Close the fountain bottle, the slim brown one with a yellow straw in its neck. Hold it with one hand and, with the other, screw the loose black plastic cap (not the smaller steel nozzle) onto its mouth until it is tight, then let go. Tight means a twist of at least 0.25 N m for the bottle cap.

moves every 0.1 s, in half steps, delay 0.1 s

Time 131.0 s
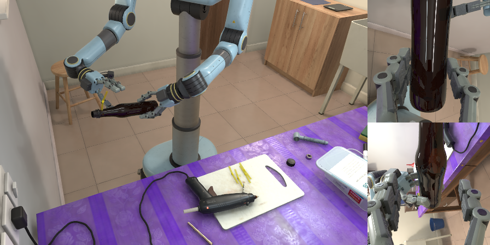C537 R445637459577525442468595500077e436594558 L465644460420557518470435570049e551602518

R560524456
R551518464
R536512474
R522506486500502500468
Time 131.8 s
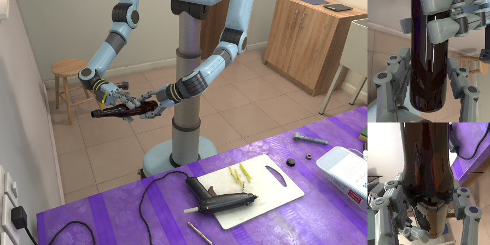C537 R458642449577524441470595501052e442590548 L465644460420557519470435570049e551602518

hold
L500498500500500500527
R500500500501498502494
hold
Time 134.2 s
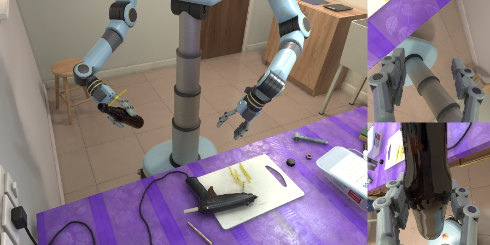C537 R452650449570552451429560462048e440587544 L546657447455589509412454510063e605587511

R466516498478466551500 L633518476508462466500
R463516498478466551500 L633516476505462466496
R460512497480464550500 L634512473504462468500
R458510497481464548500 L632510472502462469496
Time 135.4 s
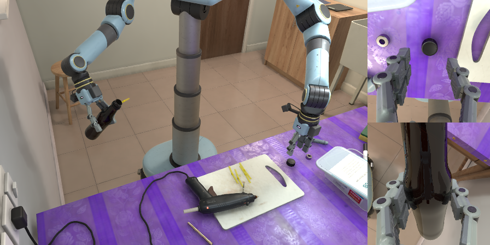C537 R433655447541584463450487414048e438583538 L605671437500600501412500453050e617575505

hold
hold
L497512500
L496528501
L496546501
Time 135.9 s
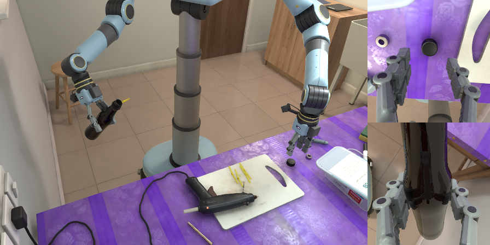C537 R433655447541584463450487414048e438583538 L605672437500600500412500453050e616576506

L498554501
L498550501
L497538503
L498528501
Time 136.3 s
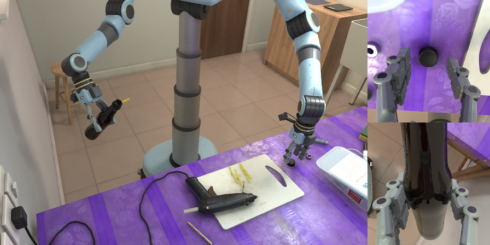C537 R433655447541584463450487414048e438583538 L605682437499600501412500453050e608582504

L498520501499500498471
L500512500
hold
L500500500500500500500
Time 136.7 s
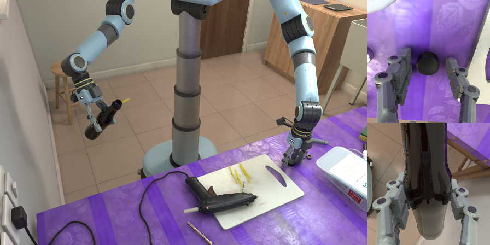C537 R433655447541584463450487414048e438583538 L604686437500600500412500453043e604584503

hold
hold
L501496502
L504482499500498500500
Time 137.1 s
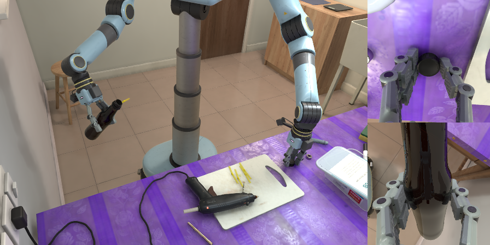C537 R433655447541584463450487414048e438583538 L604686437500600500412500453029e604584503

L508462493498494501500
L502436490498486501500
L488416492500480503500
L449414494502474509500
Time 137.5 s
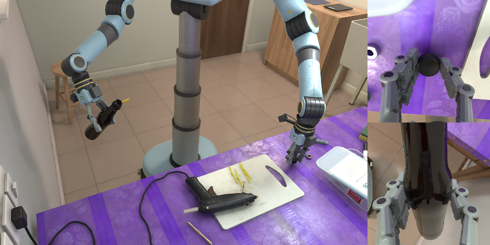C537 R433655447541584464450487414048e438583538 L605680436500600499414500449029e609581504

L412424497506468516500
L384444498509466519500
L373462497510470520500
L367472497510474520500
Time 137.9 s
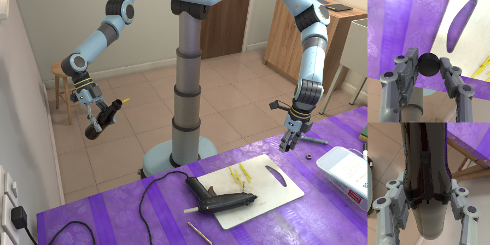C537 R433655447541584463450487414048e438583538 L591665435492600501426495433029e615576505

L366474496510478520500
L366472493510480520500
L367470491510484520500
L370466492509486519500
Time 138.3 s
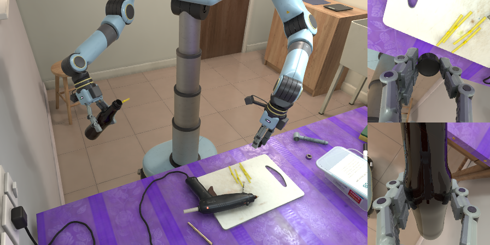C537 R433655447541584463450487414048e438583538 L564659433478597506439491421029e605584503

L371462493509488519500
L373458495509490516500
L376454495509492516500
L377450496509492516500
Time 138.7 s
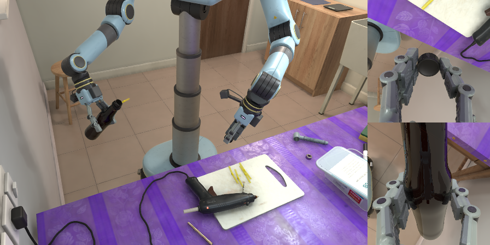C537 R433655447541584463450487414048e438583538 L539652431465593509447489416029e590590499

L378446498509494516500
L380444499508496515500
L381440501508496515500
L384438504509496513500
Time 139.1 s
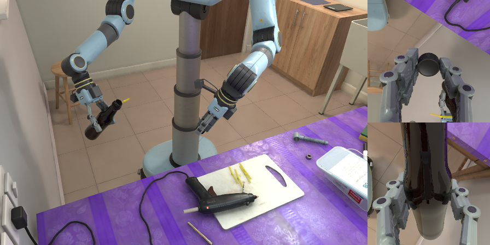C537 R433655447541584463450487414048e438583538 L514641430456589513452488413029e574594495

L385434505508498512500
L386432510508500512500
L387432514506502513500
L388434518506502510500
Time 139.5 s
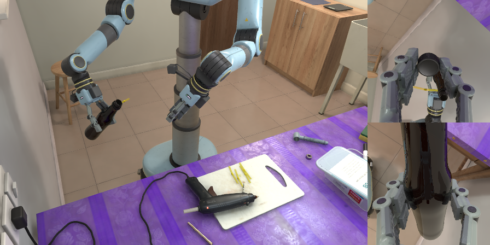C537 R433655447541584463450487414048e438583538 L491629431448584517454489412029e557593492

L390436520506502510500
L399446522505502509500
L413462523504504507500
L436484521
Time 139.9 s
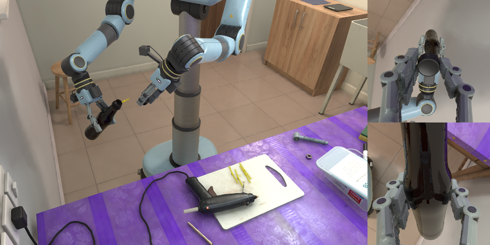C537 R433655447541584463450487414048e438583538 L469616434443579521454490412029e540590490

L456500517500502503500
L480506510
hold
hold
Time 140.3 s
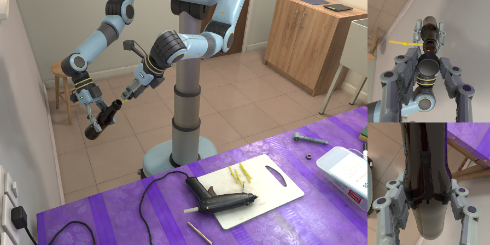C537 R433655447541584463450487414048e438583538 L459615438442578522452489413029e532589492

hold
L500500500
L494506502506494498500
L486514505516480494500
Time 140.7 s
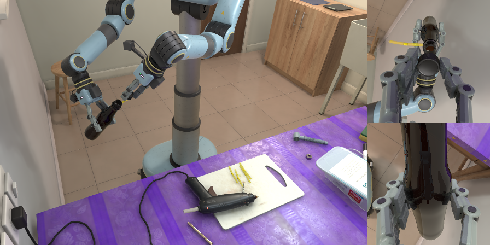C537 R433655447541584463450487414048e438583538 L459615437441578522453489413029e532589492

L475524508528466489500
L467532511538452485500
L470530511541446483500
L478524509541444483500
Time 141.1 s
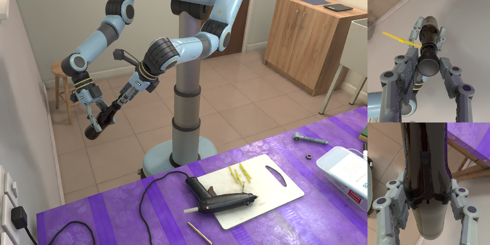C537 R433655447541584463450487414048e438583538 L454620439442578524477512404029e529588493

L488514505535452485500
L493510504526464490500
L493508504516478494500
L491510505
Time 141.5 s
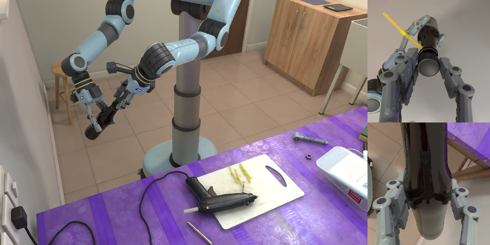C537 R433655447541584463450487414048e438583538 L451624440441577524508534406029e527588494

L493508504486518505500
L497504503456558517500
L500502503434588528500
L500502503426600531500
